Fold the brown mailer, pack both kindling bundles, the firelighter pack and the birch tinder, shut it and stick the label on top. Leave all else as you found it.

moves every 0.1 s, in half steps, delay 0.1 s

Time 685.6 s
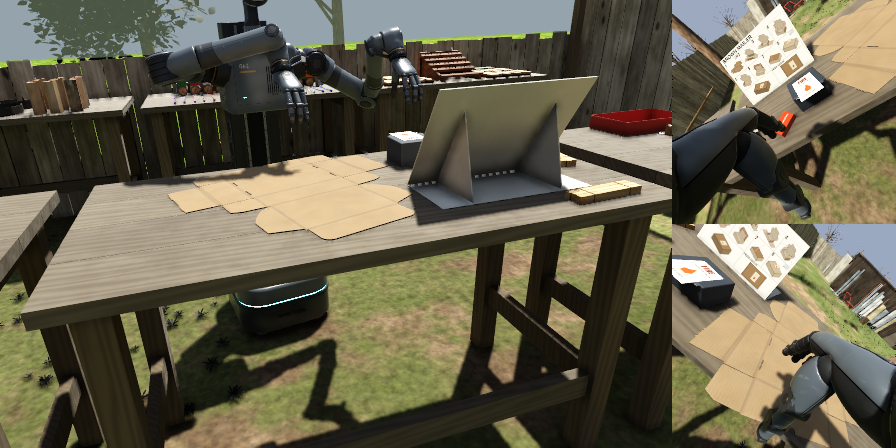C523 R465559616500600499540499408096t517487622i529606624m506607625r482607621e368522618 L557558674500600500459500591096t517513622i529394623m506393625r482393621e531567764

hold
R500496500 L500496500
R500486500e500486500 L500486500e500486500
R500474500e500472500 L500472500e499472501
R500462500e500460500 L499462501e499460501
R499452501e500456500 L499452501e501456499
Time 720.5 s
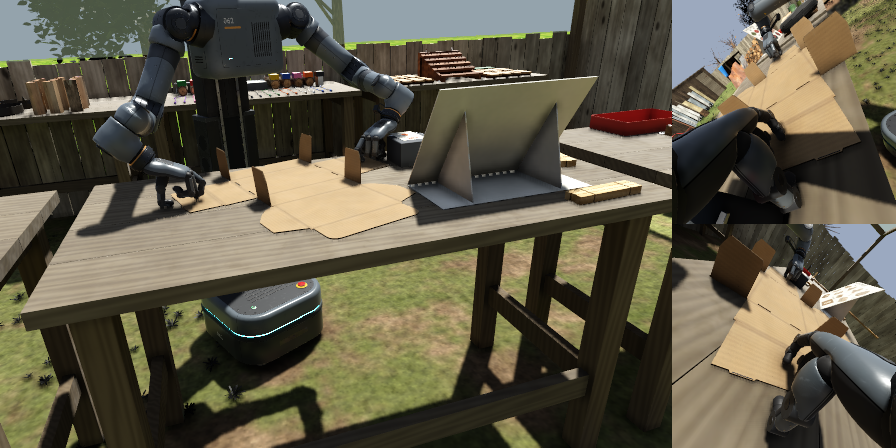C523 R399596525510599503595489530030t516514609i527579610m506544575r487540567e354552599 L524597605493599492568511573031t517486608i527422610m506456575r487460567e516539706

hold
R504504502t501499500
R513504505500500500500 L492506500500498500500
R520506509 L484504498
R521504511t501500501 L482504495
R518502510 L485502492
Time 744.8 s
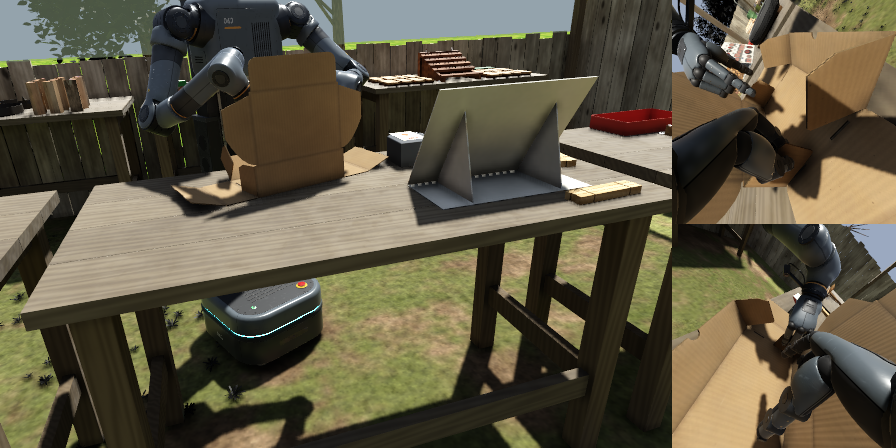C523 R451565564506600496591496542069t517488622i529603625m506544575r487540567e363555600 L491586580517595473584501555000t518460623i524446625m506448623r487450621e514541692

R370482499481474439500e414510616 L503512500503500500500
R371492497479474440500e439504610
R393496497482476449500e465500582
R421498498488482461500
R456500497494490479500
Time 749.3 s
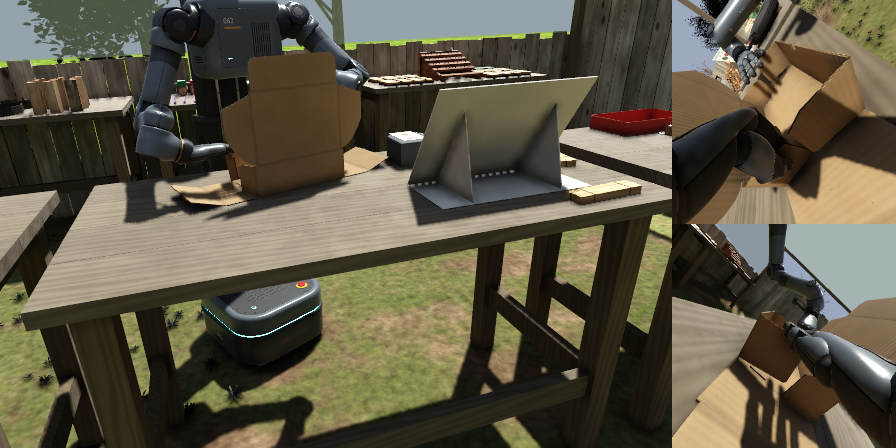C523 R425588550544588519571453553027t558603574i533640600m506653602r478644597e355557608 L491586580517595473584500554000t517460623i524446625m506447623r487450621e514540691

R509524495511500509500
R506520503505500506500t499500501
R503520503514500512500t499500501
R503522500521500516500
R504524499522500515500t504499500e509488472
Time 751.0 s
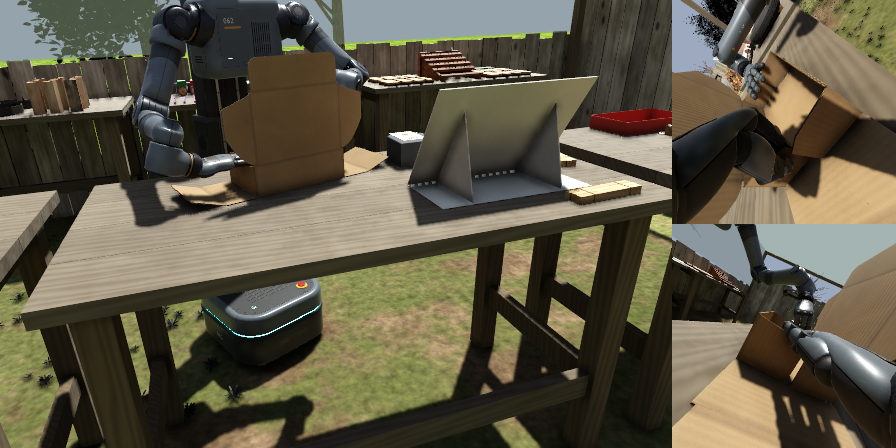C523 R427593549531586540578453542028t560602574i533640600m506653602r478644597e360553596 L490583582517595474583501556003t516463623i524443626m506444624r487447621e514540692

L514422553497470508500t501510500i501490499m500490500r499484501
Rt498501500 L526438566494464511500t501515500i501486499m500487500r498481500
L535468566494464511500t501518500i502483499m500482500r498481499
L541494561498462513500i501487500
Rt499500500 L541510555504460521500m500492500
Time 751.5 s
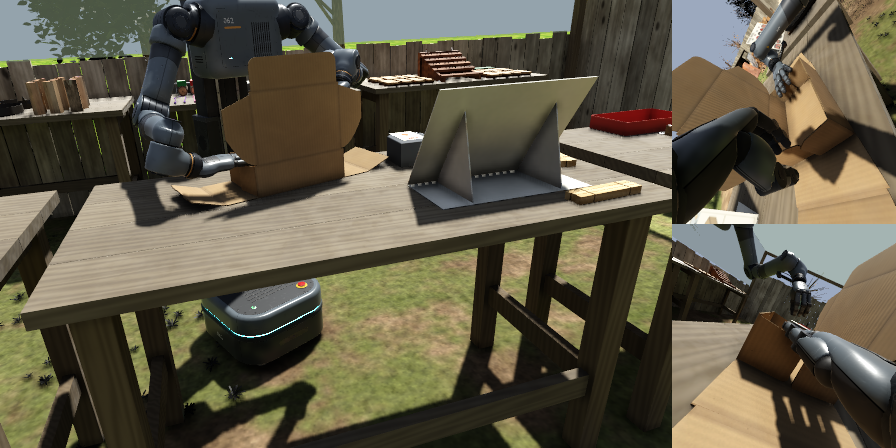C523 R427593549531586540578453542027t559603574i533640600m506653602r478644597e360553596 L496568598517595474563510577038t517480623i526426625m506426624r485425621e515540711

L543520561506456530500r500498500
R500522500t497501500 L549524572509450536500e456506588
L551528581509446538500
R501520499t497501500 L554528584509444538500
L553530582510446537500
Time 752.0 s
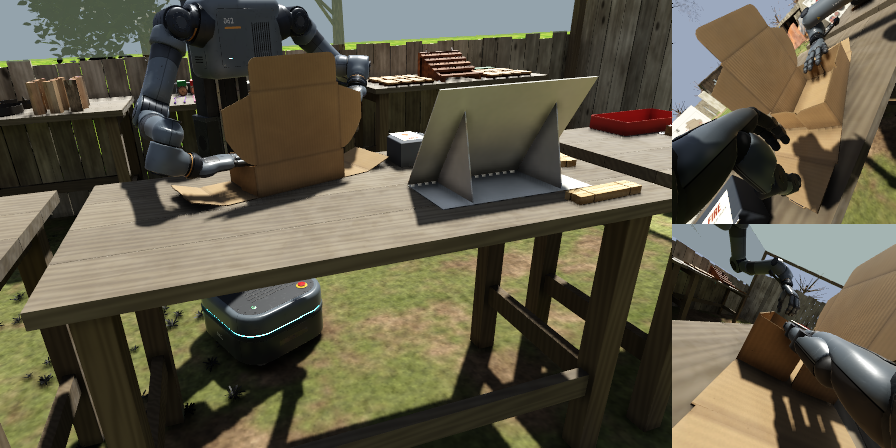C523 R427593549531586540578453542027t558603574i533640600m506653602r478644597e360553596 L508573620496598482517518597047t517485623i526421625m506422624r485422621e505540735

L549536575510450537500
Rt497501500 L541546561509458530500
L527556538507474519500
Rt497501501 L515564516504486510500
Rt497501501 L506564500
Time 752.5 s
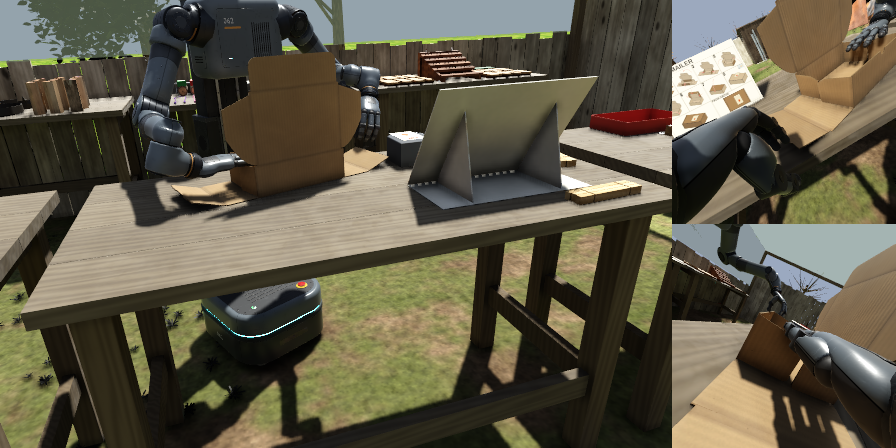C523 R427593549531586540578453542027t557604574i533640600m506653602r478644597e360553596 L517584637476596484477511597047t517485623i526421625m506421624r485422621e493539751

Rt498501501 L495552491
Rt498500500 L482526481
Rt499500500 L475494477t500502501i500498500m500497501r500497500
Rt498501500 L474458475499504499500
R500522500t497501500 L471440472499508499500t500504500i501492500m500496500r500496500e507500493
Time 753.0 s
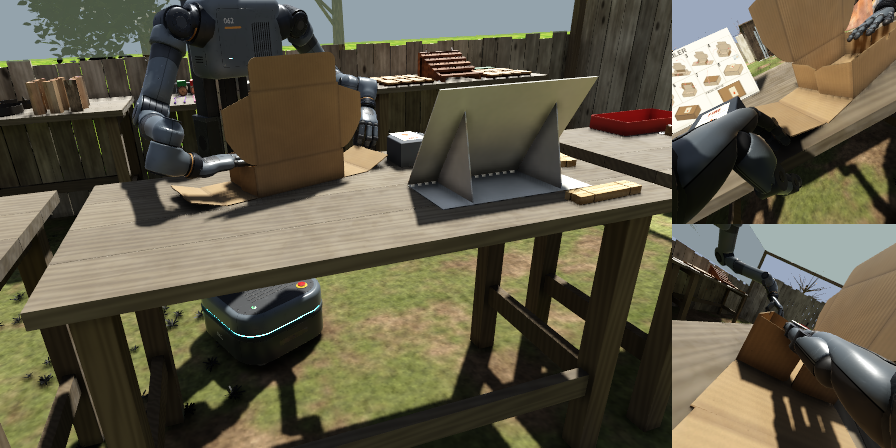C523 R427593549531586540578453542027t557603574i533640600m506653602r478644597e360553596 L514590635476596483475511596048t517486624i526424625m506420625r484420621e489542749

Rt498501500 L470438468499514499500i501491500r500497500e519500485
L472440458497518497500t500503500i501491500
R500522500 L473446448496522496500i501492500m500499500
L474450440494526497500
Rt499500500 L474456434493532496500
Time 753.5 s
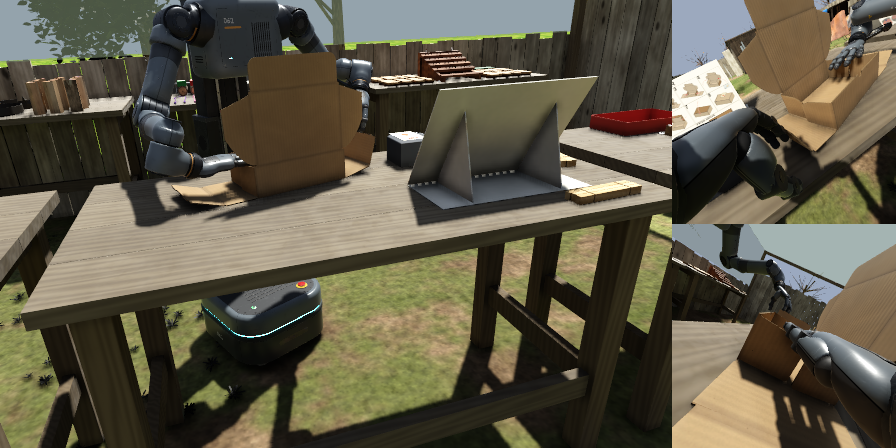C523 R427593549531586540578453541027t558604574i533641599m506653602r478644597e360553596 L506574626476596483491515598057t517490624i527416625m506417625r484417621e495542744

Rt499500500 L472464430492534494500
L473470427492536494500
R500522500 L471474423490538495500
Rt498501500r500497505 L468482420490536495500
L466490417490536495500i500498500
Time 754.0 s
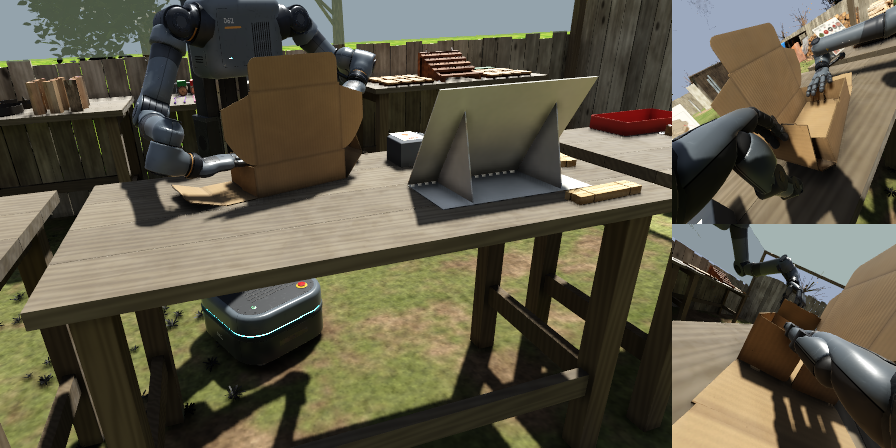C523 R427593549531586540578453541027t557603574i533641599m506653602r478644597e360553596 L498565607475595483524523594058t517490624i527415625m506417625r484417621e509542726

L466500417492536494500
Rt499500501r501496505 L467508427490536493500i500499500
Rr501495506 L472514444490536493500
L480520461489534491500i500500499
Rt500499500r501494507 L484526471485532487500
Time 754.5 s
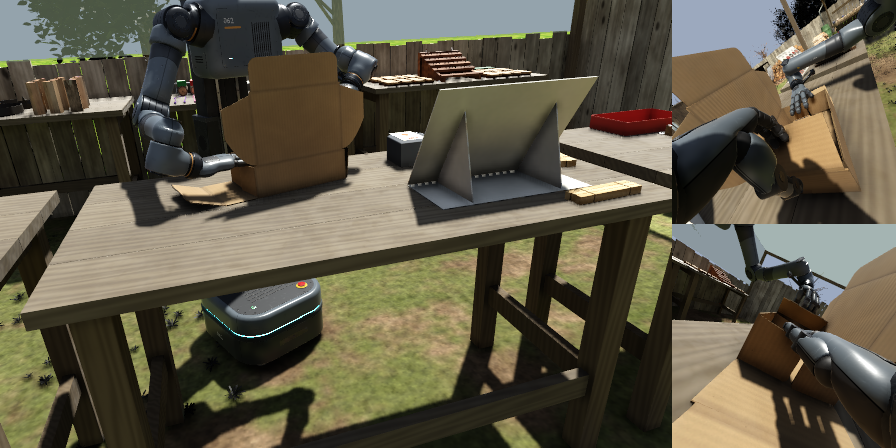C523 R427593549531586540578453542027t558603574i533641599m506653602r478646595e360553596 L489565590476596483556528578058t517490624i527415625m506417625r484417621e514542703

L487530474483528485500i500499500
Rt499500500 L489532477484524483500
Rt499501500 L491532481484520483500
Rr501496505 L495532486485518484500
L496532490489514483500i500501501r500502500
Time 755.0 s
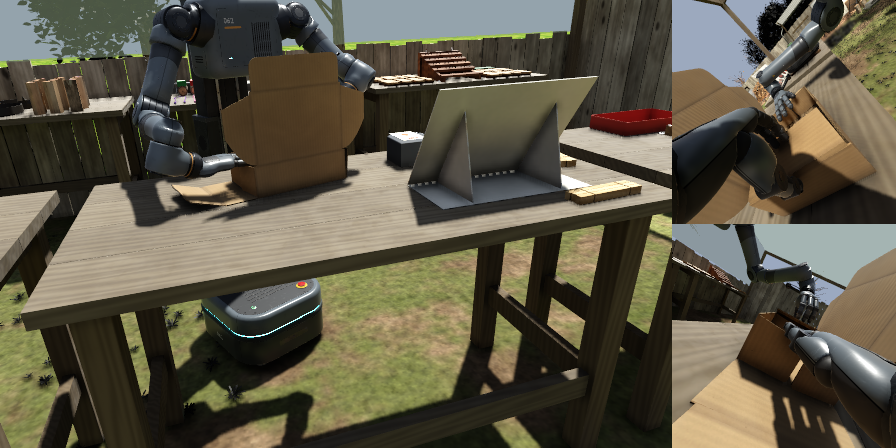C523 R427593549531586540578453542027t557603574i533641599m506653602r478645597e360553596 L486572585484595473577529557058t517490624i527416624m506417625r484417621e513542696

Rt500500499r501496505 L492526494494510479500t500494500i500504501m500502500
Rt501499500r501496505 L490528498495506477500t501487499i499509500m500504500r500505500
Rt500499500r501495506 L497534500495502480500t501479497i499513499m500506499r500505500
R499520501t499500501 L501542501493498481500t502473495i499515498m500507499
R499512501t502499500 L504544502495496483500t502478496
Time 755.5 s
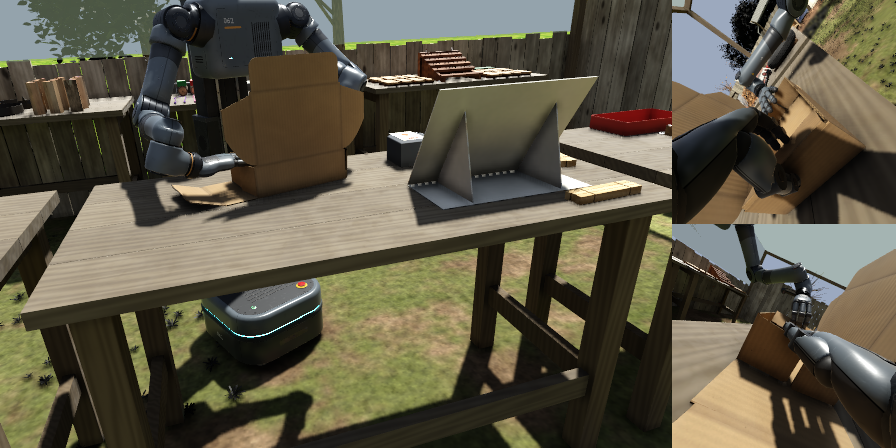C523 R427593549531586540578453542028t558603574i533641599m506653602r478646596e360553596 L486579585500594466585518550043t516482623i526423625m506422624r485422621e512543697

R499504501 L504542502493496484500t503477495i499516497m500509499r500505500
R497498500t499501500 L503540500490498487500t503482496i499514497m500509499r501509500
R497496500t501500500r501496504 L504536502493498490500t503484496i499512498m500509499r501509500
Rt498501500r501496504 L507534504499498493500t503487497r501508500
L508530503503498494500m500503500
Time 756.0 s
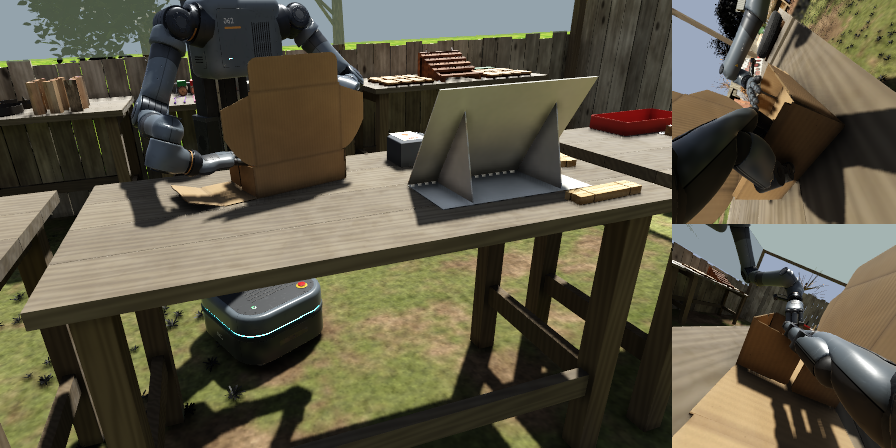C523 R426592549529586542579454540028t560603574i533641599m506653602r479640602e359553596 L488587586513591460586510551017t516468621i525434623m506434623r485431621e510546703

Rr500498502 L510522502504496496500t502492499i499508499m500503500r500505500
R501500499r500499501 L508518500504496496500t503487496i499513497m500505499
R503500500r500500499 Lt503486496i499514496
Ri500502497r500501498 Lt503484494i499515495m500506498r500502500
Rr499505494 Lt503484495m500506499r500503500
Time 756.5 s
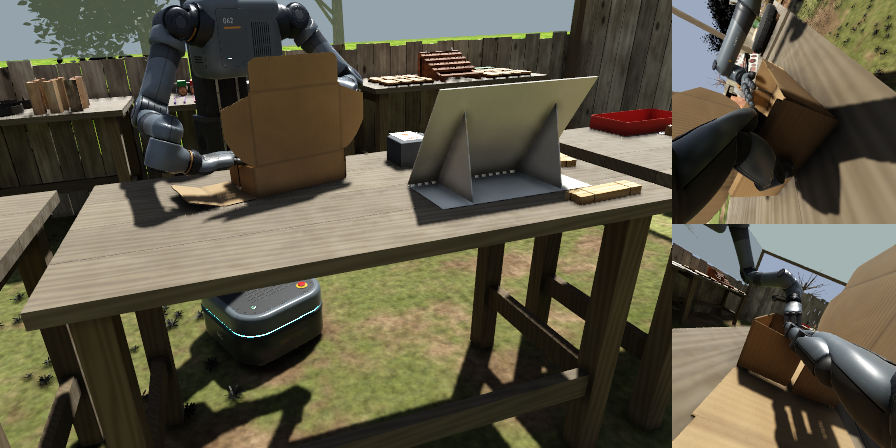C523 R426591550529586542579454540027t558603574i533641599m506653602r479638603e359552596 L488589586516591461585507552011t516464621i525437623m506437623r486437621e509546703

R503502497 Li499513496
Rr500504496 L506512500i499513496m500506499r500505498
hold
L500502497500500500500t504484495i499514496m500507498
hold
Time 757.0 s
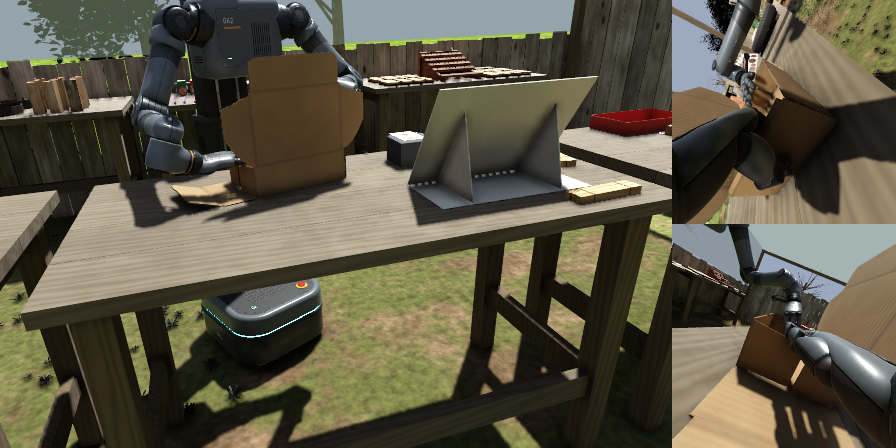C523 R427592549528586542579454540027t558603574i533640600m506653602r478644597e359552596 L489589586517591461585507552008t516463621i525439623m506439623r486439621e509546703

hold
hold
L500500500500500500500
hold
Lt504481493i499514495m500508497r500502499
hold
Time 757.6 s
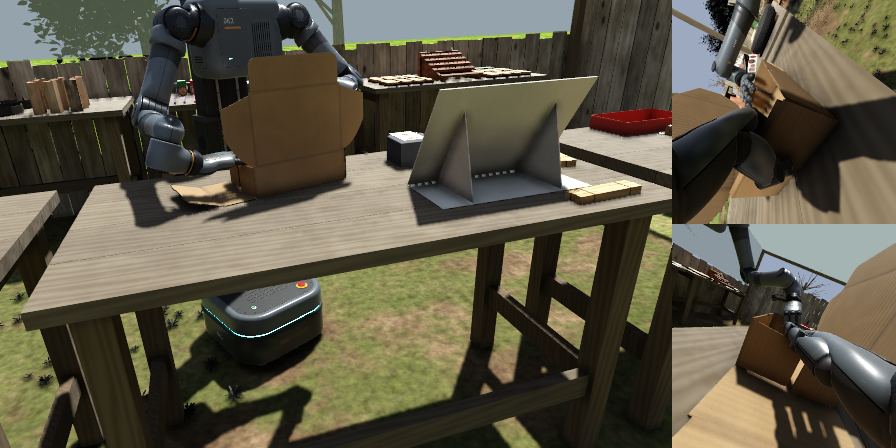C523 R427592549528586542579454540027t558603574i533640600m506653602r478644597e359553596 L488589586517590461586506551008t516464622i525440624m506440624r486440620e510546703

hold
Lt502489497i500508498m500504498r500501500
Lt500499500i500501500m500500499r500501500
Lt500501500i500499500m500499500r500499500
Lt500501500i500499500m500499500r500498500
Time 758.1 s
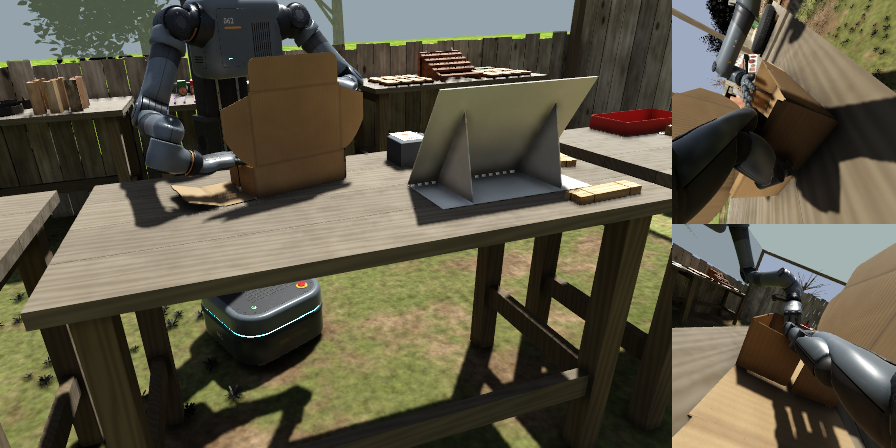C523 R427592549528586542579454540027t558603574i533640600m506653602r478644597e359552596 L488588586517590461585507551009t516465622i525439625m506439624r486439621e509546703

Lt500501500i500499500m500498500r500498500
Lt500502500i500498500m500498500r500497500
Lt501506500i501495499m500494500r499494500
Lt501509501i501495499m500494500
Lt501506501i500495499m500494500r500496500
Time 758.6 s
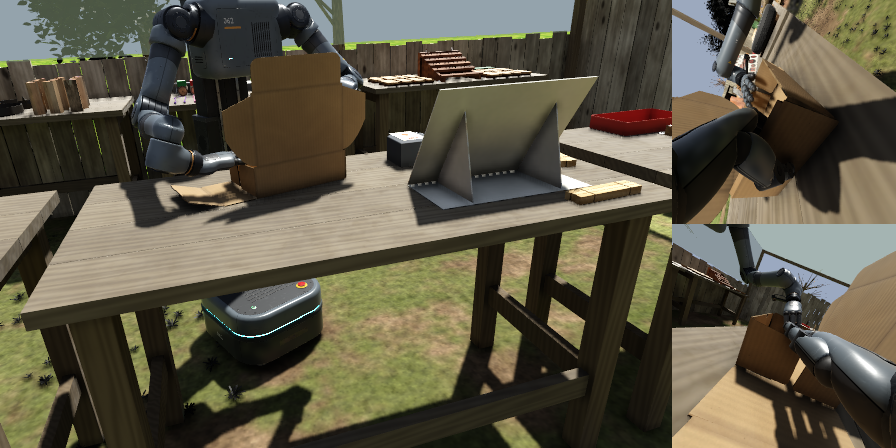C523 R427592549529586542579454540027t558603574i533640600m506653602r478644597e359552596 L488588586517590461585507552018t516469622i525434625m506435624r486435621e509546703

Lm500498500
L503504500i500499500m500501500
L506510500503498500500i500501500
Rr500500501 L506512500504498502500t500495500i500498500m500499500r500504500
L503508500t500496500
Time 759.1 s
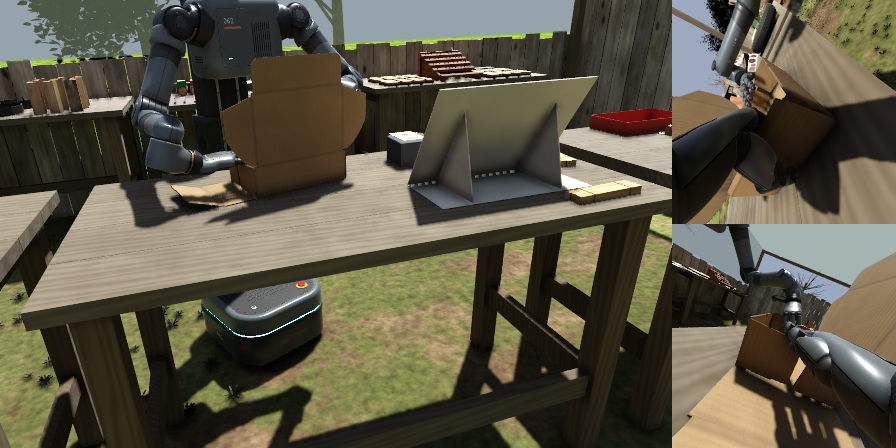C523 R427591549529586542579454540027t558603574i533640600m506653602r478644597e359552596 L489589586517591461585506552029t517475623i526428624m506430624r485431621e509546703

Lr500499500
Rr500497503 Lt500497500i500499500
Rr500496504 Lr500499500
Rr500498502 L503502500t500497500i500499500m500499500
Rr500501499
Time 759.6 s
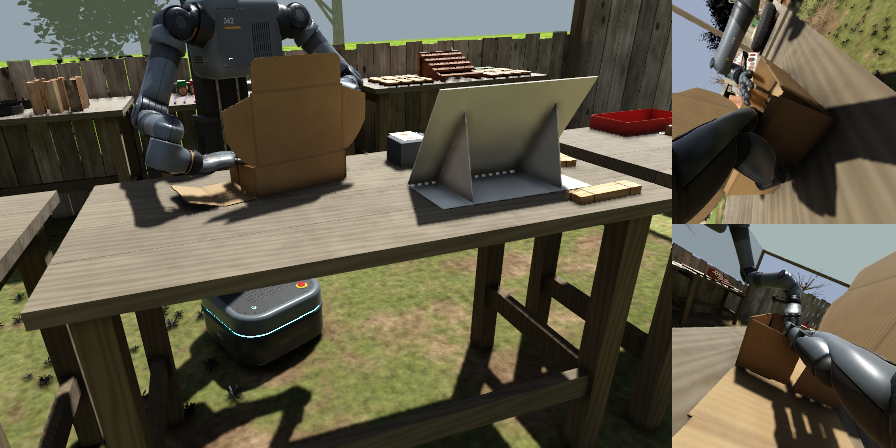C523 R427591549529586542579454540027t558603574i533640600m506653602r478643599e359552596 L489590586516591462585506552026t517470623i526426624m506428624r485430621e509546703

Rr500502497 Lt500498500
Lt500498500i500499500
Lt500498500
R500502500 Lt500498500
Rt499500500 Lt500498500i500499500
hold
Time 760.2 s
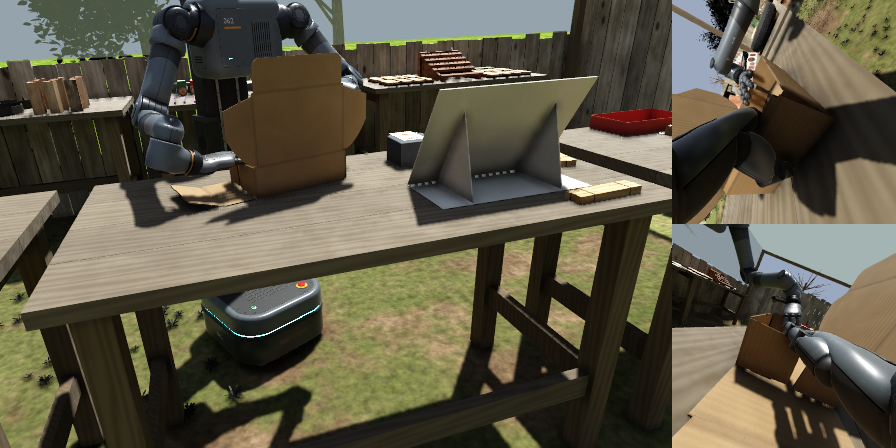C523 R427592549529586542579454540027t558603574i533640600m506653602r478644596e359552596 L489590586516591462585506552023t517465623i526424624m506427624r485430621e509546703

Lt500498500
Rt498501501
Rt499501501 Lt500498500
Lt500498500
Rt500500499 Lt500502500
Rt499500500r500500501 Lt501494498i500504500m500502500
Rt501500500 Lt502484494i499510499m500505499r500503499
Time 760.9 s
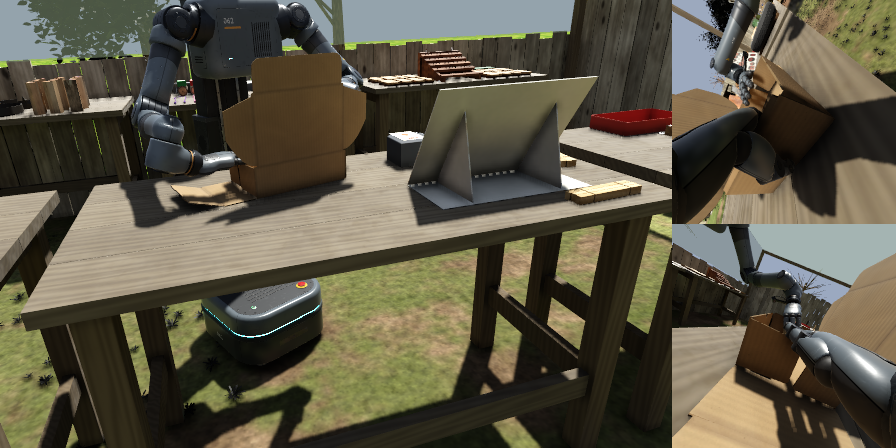C523 R427592549529586542579454540027t557604574i533640600m506653602r478644596e359552596 L489590586516591462585506552022t517464623i526424624m506427624r485430621e509546703

Rt501500500r500499502 Lt503476490i499514498m500508498r500504499
Rt501500500 Lr500504499
Rr500500501 Lt503480491i499510498m500507498r500504499
Rt501499500 L496498498r500504499
Rt502499500r500499501
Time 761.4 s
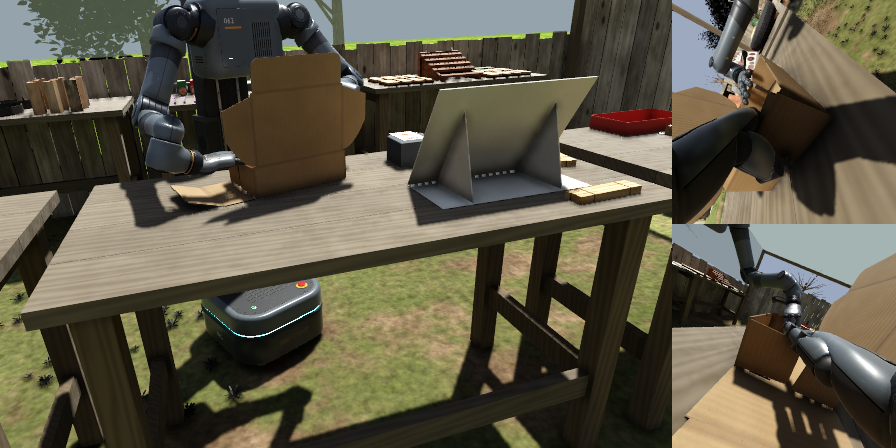C523 R427591549529586542579454540027t558603574i533640600m506653602r478645596e359552596 L490591587517591463585506553009t517457621i525432624m506432624r486432620e509546703

Rt499500500r500498502 Lm500506499
Lt504480492r500504499
Rt499501500 Lt504480491i499508498m500506498
Rr500501498
L499502499496500498500t503485494i500505499m500504499r500503500
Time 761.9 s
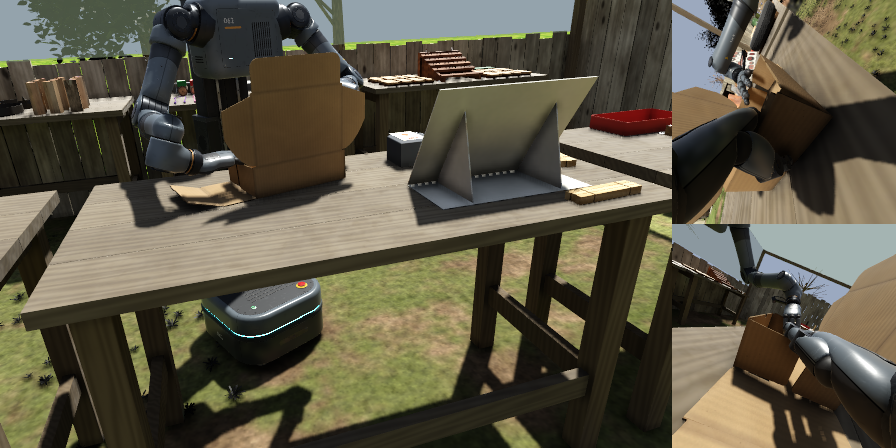C523 R427591549529586542579454540027t558603574i533640600m506653602r478642600e359552596 L489591587517591463585506553008t517457622i525433624m506433624r486433620e509546703

Rr500502497 L499508499492500497500t503488495i500503499m500503499
Rr500502496 L497514500490500495500t502490496i500502499m500502499
Rr500502496 L497520500489500494500t502492497i500501500
Rr500503495 L499526501489502494500t501492497i500499500m500501499
Rr500503495 L500534503490502493500i500501500r500501500
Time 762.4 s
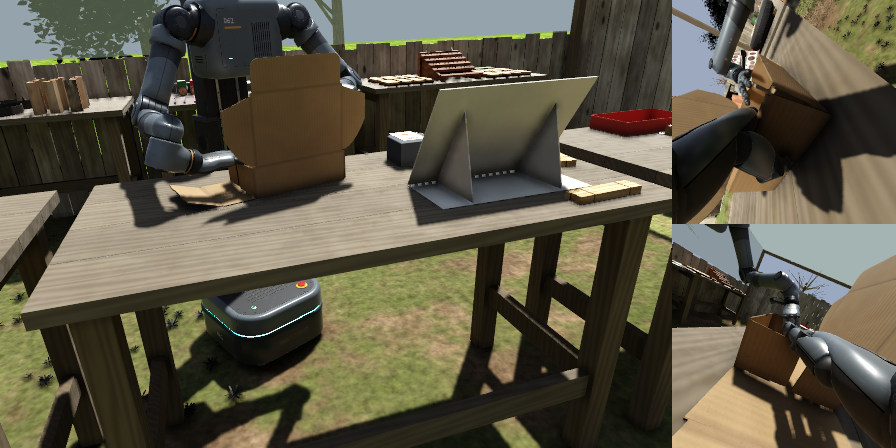C523 R427591549529586541579454540027t558603574i533640600m506653602r478642600e359552596 L489591586520588458585506553009t517459622i525433624m506433624r486434621e508547705

Rr500503494 L501536504t501492498i500500499r500501500
Rr500503493 L501536504494502497500i500499500
Rr500503493 Li500499500
Rr500502495
Rr500500499 Lt502491497
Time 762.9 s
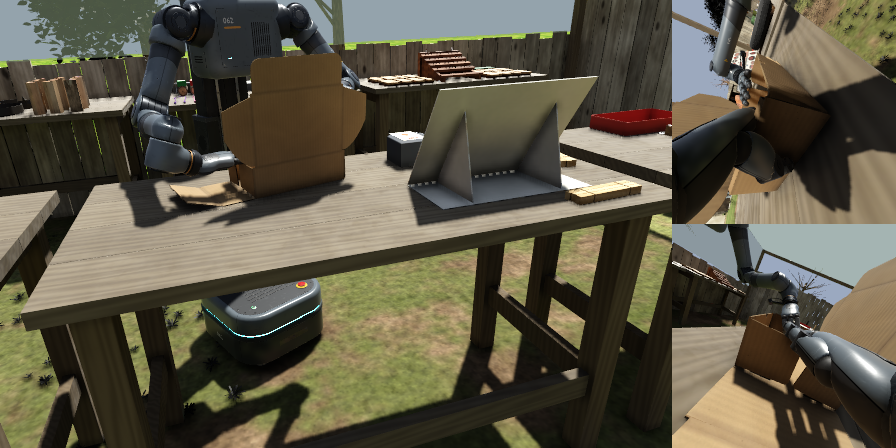C523 R426591550529586542579454540027t558603574i533641599m506653602r478646593e359552596 L489591586522587455585506553012t516462623i525432623m506433623r486434621e507548706

Rt499500500r500498504
Rr500498505 Lm500500501
hold
Rr500499503
Rt499501500r500499502
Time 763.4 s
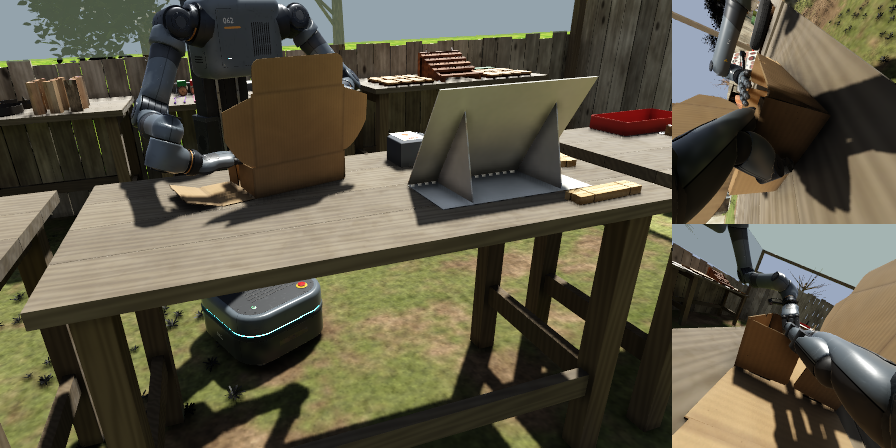C523 R427591550529586542579454540027t558603574i533641599m506653602r478645595e359552596 L489591586522587455585506553013t516462623i525432623m506433624r486434621e507548706

Rr500498503
Rt500500501r500498503 L504532504t501492498
Rr500498503 L504528504t501496499
Rt501499500 L504520504t501500500r500499500
Rt499501500r500497503 L504516504t500501500i500499500m500499500
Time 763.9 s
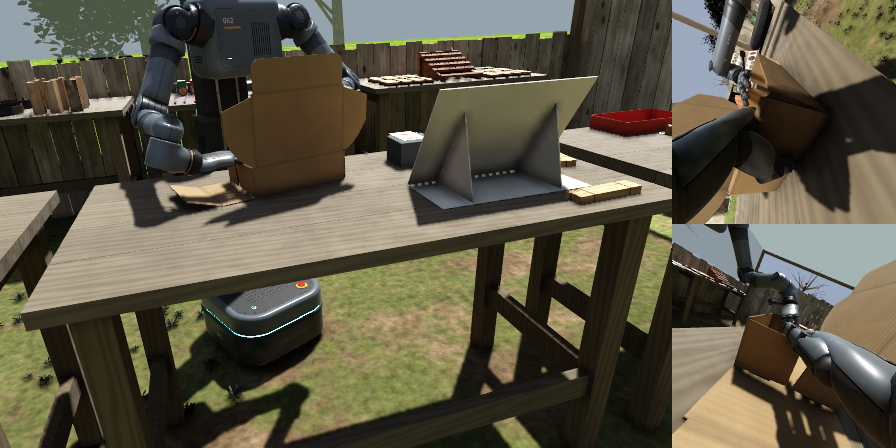C523 R427591549529586542579454540027t558603574i533641599m506653602r478645597e359552596 L489591586522587455585506553013t516462623i525432623m506433624r486434621e507548706

Rt500500499r500497503 L506512503t500502500i500498500m500498500r500498500
L506510503t500502500i500497500m500497500r500497500
Rr500500499 L506508503t500503500i500496500m500496500r500496500
Rr500501499 L506504503504500502500i500497500m500496500
Rr500501499 L507500502515500510500i500498500r500499500
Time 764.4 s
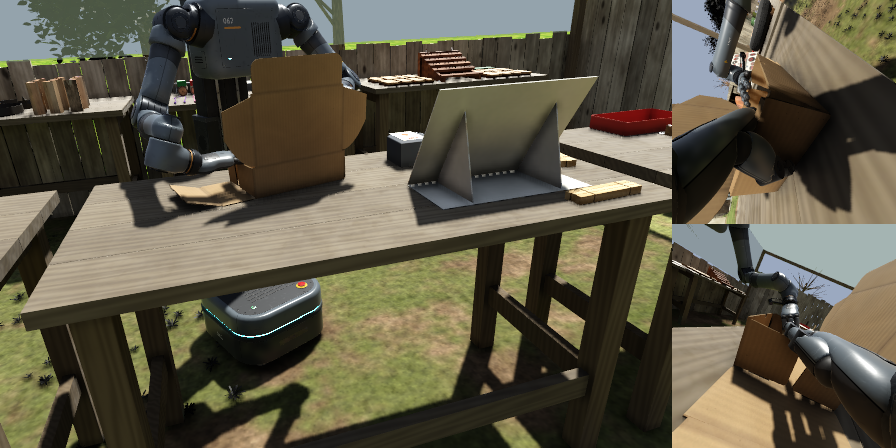C523 R427591549529586541579454540027t558603574i533641599m506653602r478642599e359553596 L488591586522586454585506552020t516465623i526428624m506429625r485430621e507548706

L507496502515502510500r500501500
Lr500502500
Lm500501500
Lt501501500i500497501
Rr501500500 Lt501497500m500505500r500501499
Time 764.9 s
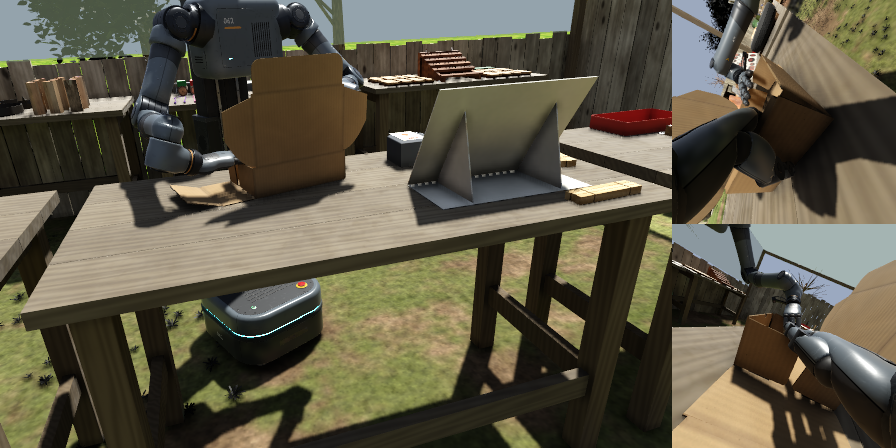C523 R427591549529586541579454540027t558603574i533641599m506653602r478644597e359553596 L489590586516591462585506552024t516467623i526425624m506426625r485429622e510546703

Li500498501m500502500
Lm500500499
Lt500497500m500499500
Lt500497500r500500501
Lr500500501
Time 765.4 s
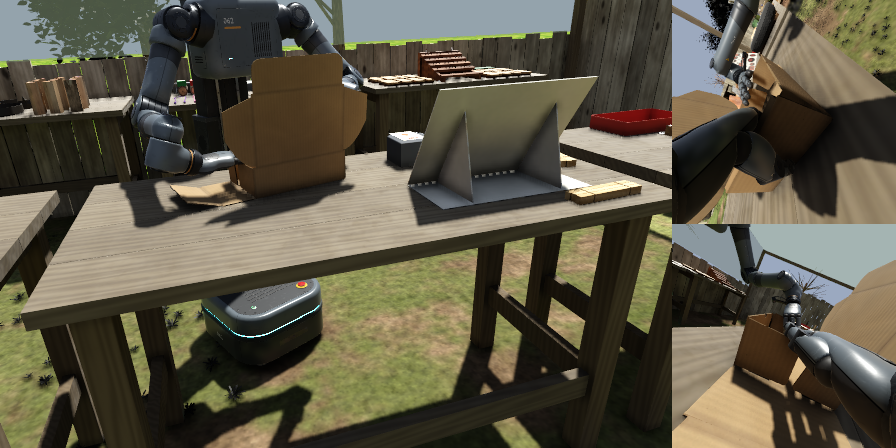C523 R427591549529586542579454540027t558603574i533641599m506653602r478644597e359552596 L489590587517591462585506552022t517464623i526423625m506427625r485429621e510546703

L501502499t500497500r500501500
L501502499t500497500r500501499
Rt500500501 Lt500497500
Rr500499501 Lt500497498i500504499m500503499r500502500
Lt502487494i499510498m500506498r500502500
Lt503478489i499514497m500508497r500504499
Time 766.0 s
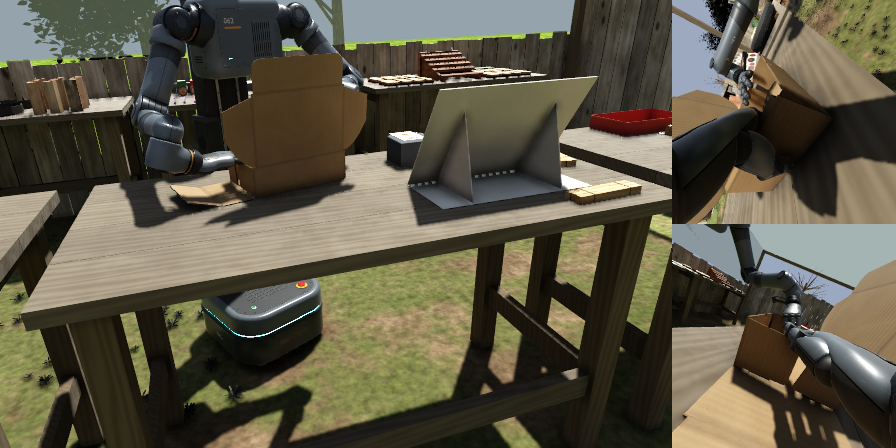C523 R427591549529586542579454540028t558603574i533641599m506653602r478644597e359552596 L489590587517591462585506552017t517460623i526425624m506427625r485428621e510546703

Lt503478490i499512498m500508498r500505499
hold
hold
Rt500500499 Lt503481491i500507498m500505499r500503499
hold
L499504499497500500500t502486494i500504499m500504499
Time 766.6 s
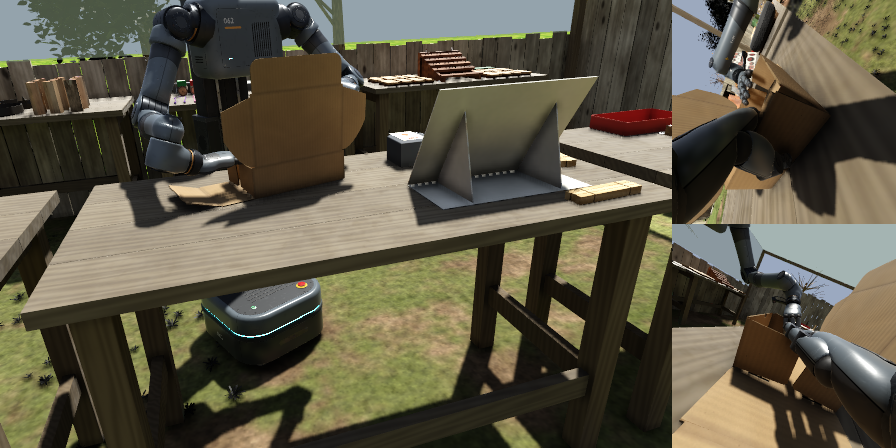C523 R427591549529586542579454540027t558603574i533641599m506653602r478644597e359552596 L490591587517591462585506552004t517454621i525433623m506433624r486432620e510546703

Rt499501500 L497510500494500497500t502489496i500502500m500502500r500502500
Rt500501500 L497516500492500494500t501492497i500501500r500501500
L499524501490500493500t501493498i501500500m500501500
L497530503490500493500t500494498i500499500
Rr500499501 L497538503489500491500t500494498
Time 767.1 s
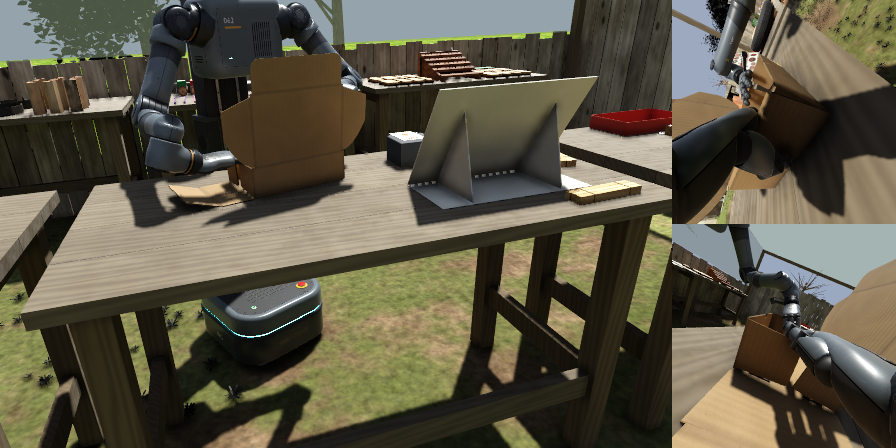C523 R427591550529586542579454540027t558604573i533641599m506653602r478644597e359552596 L490591586519588457585507552006t518455622i525433624m506432624r486432621e509546704

L498540504m500500499
Rr500499501 L497540506495500491500t500494497
Rr500499502 Lt500494498
Lt500494498i500499500
Rr500500501 Lt500494498
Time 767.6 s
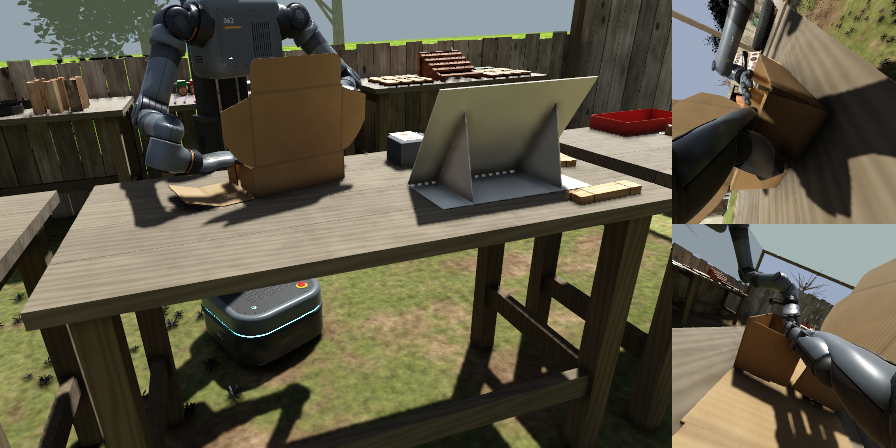C523 R427591550529586542579454540027t558604573i533641599m506653602r478644597e359552596 L489591586520587455585508553008t518456622i525432624m506432623r486432621e508547705

hold
Ri500502497r500501500
hold
hold
hold
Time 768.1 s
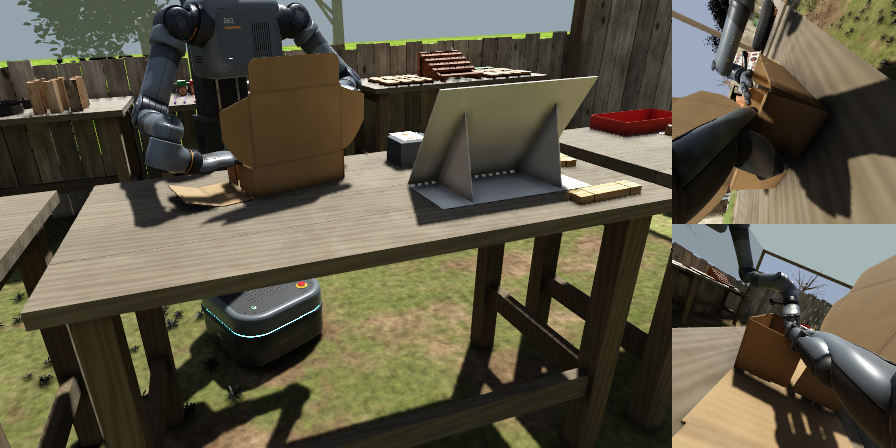C523 R427591550529586541579454540027t558604573i533641599m506653602r478644598e359552596 L489591586520587455585508553008t517456622i526431624m506432623r486432621e508547705

Rr500499500 Lt501495498
Rr500501499 Lt501494498
Rr500500499 L498534504498502489500t501489496i500503500m500501500
Rr500502498 L498526504501500483500t502486494i500505499m500502500r500502500
R503516497501504501500r500501498 L497524503501500483500t502486494
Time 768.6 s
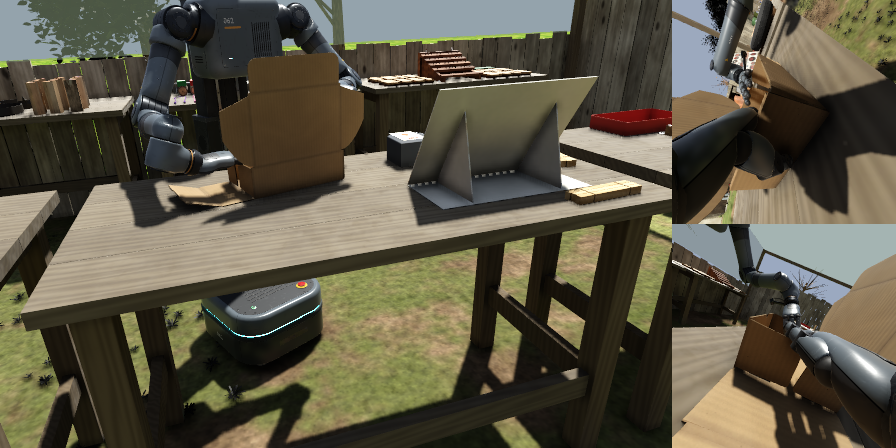C523 R427591550529586542579454540026t558604573i533641599m506653602r478644598e359553596 L490591586521588457585505552006t517455622i525433624m506432623r486432621e508547705

R506530497501506501500r500501498 Li500504499m500503499
R511528503t500499501
R520520509503502503500t501499501r500499501 Lr500503499
R513498507r500499501
R500472500500504503500
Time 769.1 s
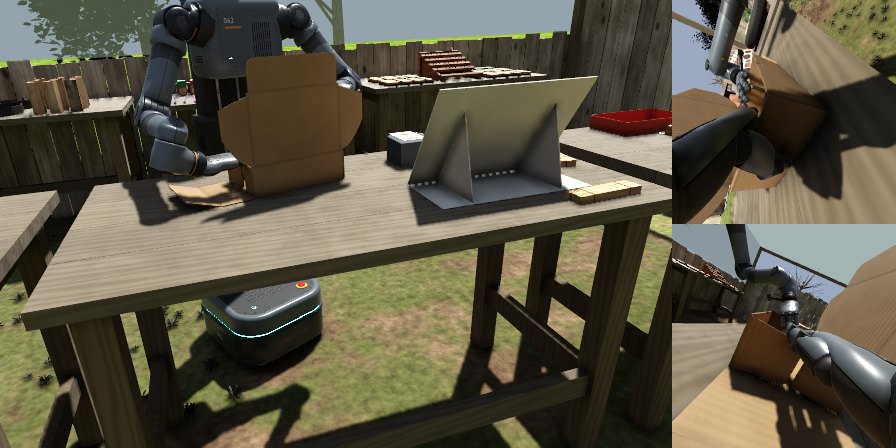C523 R430593551531586540580454538026t556604574i533641599m506653602r478646594e360553597 L489591586524587458585502553005t518455622i525434623m506433623r486433621e508547704

R479448484490510504500t502499500r500499501
R460438469479518504500t501500500r500499502
R454446466476520504500
R460458469479516501500 Lt502486495m500502500
R475476479487510501500t499500500 L501522504
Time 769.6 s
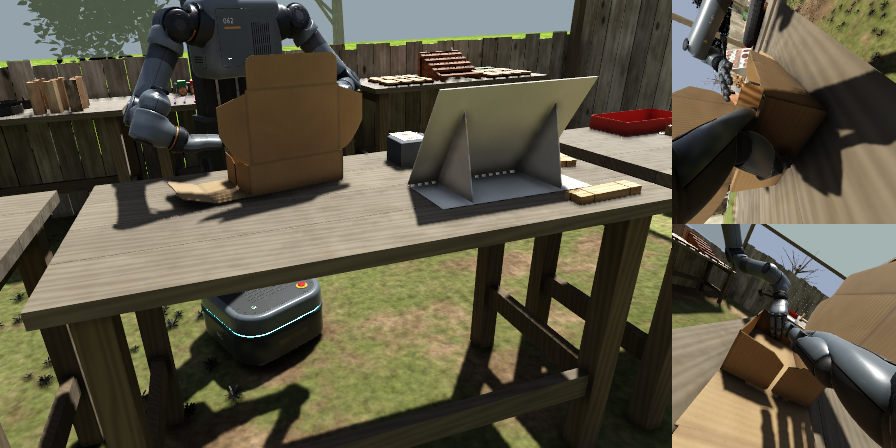C523 R421579545532592523586462534027t559603574i533641599m506653602r478644597e351553602 L489591586526586457585501553005t517455622i525434623m506433623r486433621e507548705

hold
Lr500502500
R503502497500500500500
hold
Rt506497502i500499500m500499501
Rt521476515i499491509m500492508r500497503
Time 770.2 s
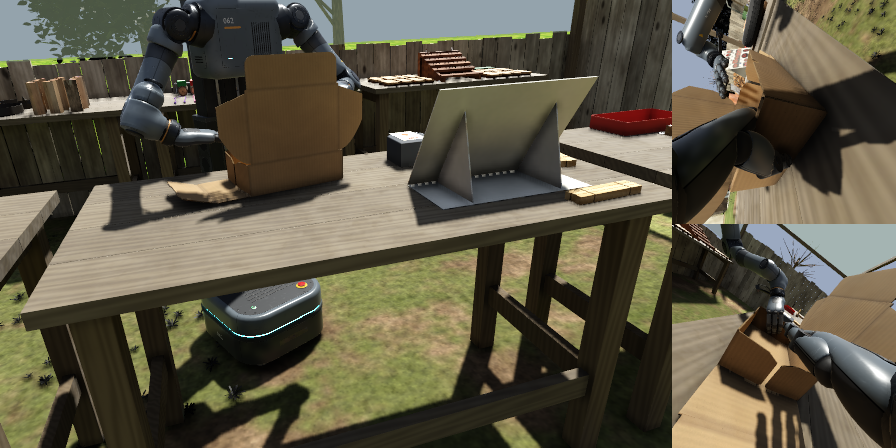C523 R419577543533593518587463532027t558603574i533641599m506653602r478644597e348552603 L489591586526586457585500553005t516455622i525434623m506433624r486433621e507548705

Rt519447533i497479517m500479516r501487512 Lr500503499
Rt492421545i497471519m500466519r502477518
Rt447410535m500468514r502476516
Rt443434517i499488506m500479507r502476512
Rt463465501m500488502
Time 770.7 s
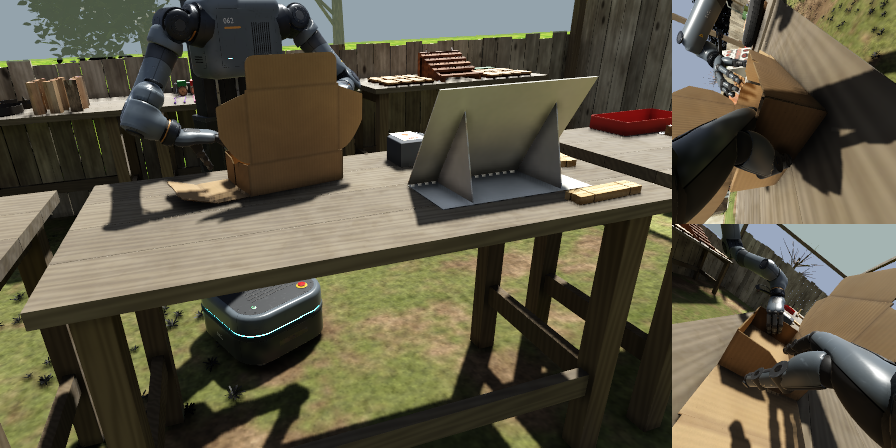C523 R419577543533593518587463532084t546511625i529607623m506616623r481619616e349552603 L489591586526586457585500553005t516455622i525434623m506433624r486433621e507548705

Rt487485497
Rt492494498r500497501
hold
hold
R472502488505522506500t499502500i499493501m500496500r500497500
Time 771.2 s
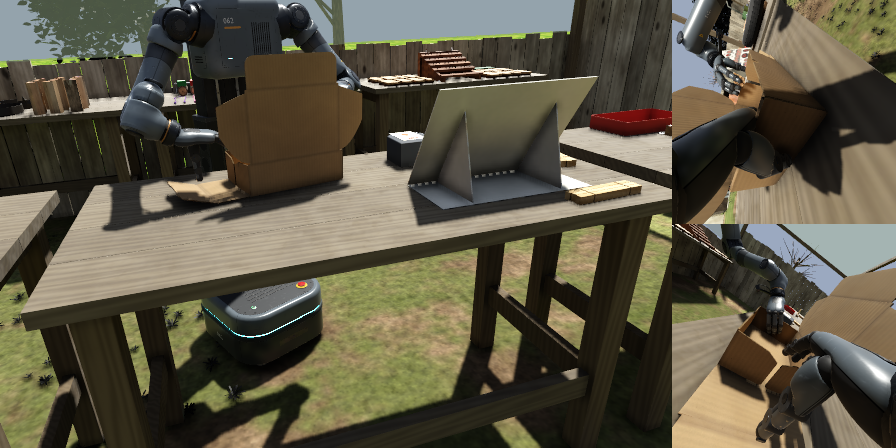C523 R419577543533593518587463532096t517487622i529606623m506608624r482607621e349552603 L489591586526586457585500553005t516455622i525434623m506433624r486433621e507548705

R443500474512546513500t500508501i499488501m500491500r501491500
R426500468517558515500t500511501i499486500m500487500r501488500
R422500466517562515500t500514501i499488500m500501500r501488500
R420500465518564516500t500514500i499487500r501488500
R420500465518566516500t500514500i499487500m500507500r501488500e479500542
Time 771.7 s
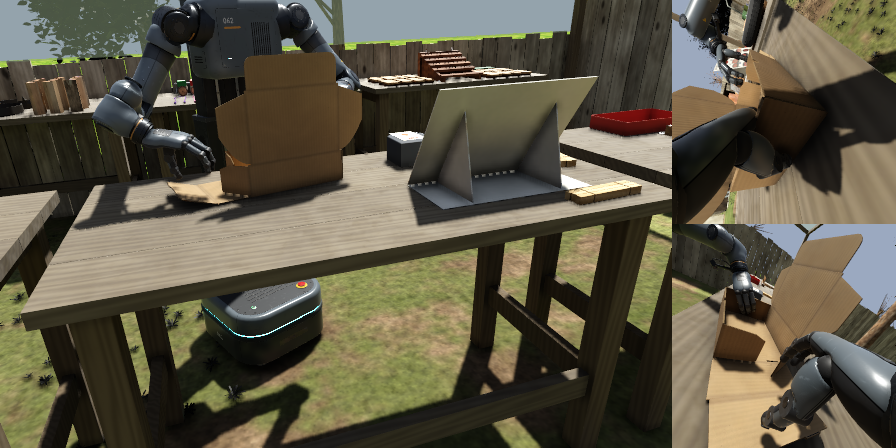C523 R402577536530594515595472485077t517501623i527588624m506600624r483593621e341552612 L489591586527586457585500553005t516455622i525434623m506433624r486433621e507548705

R425506467515564516500t500514500i499488500r501488500
R430514470515558516500t500503500i500500501m500498500r500499500
R447534476511542512500t500507500i500499500m500494501r500502500
R469554485507526507500t499500500i500497500m500497500r500498500
R487564493t500503500i499494499m500494500r501490500
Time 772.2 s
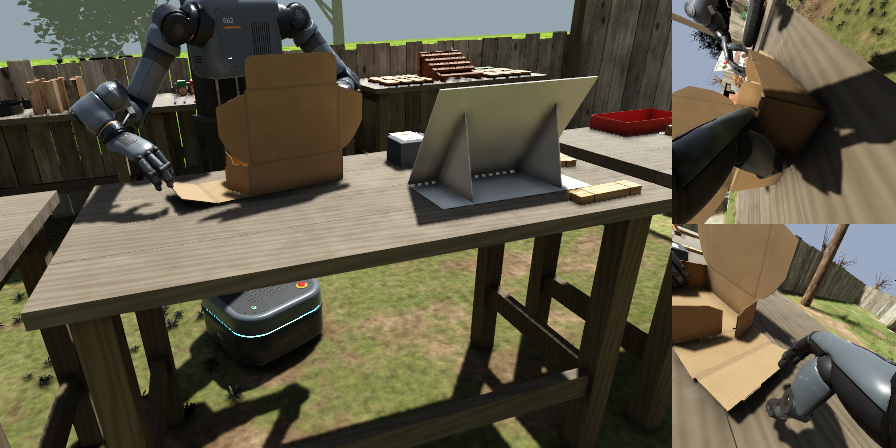C523 R384582528526595514577488438058t517515623i526578625m506601625r484585621e337552621 L489591586526586457585500553005t516455622i525434623m506433624r486433621e507548705

R501560499t500502500m500490500r501489500
R517536506m500488500r500495500
R528506515i500502500m500488500
R531468518500498500500m500488500r500501500
R530442521499494499500t500499500i500505500m500501500r500504500
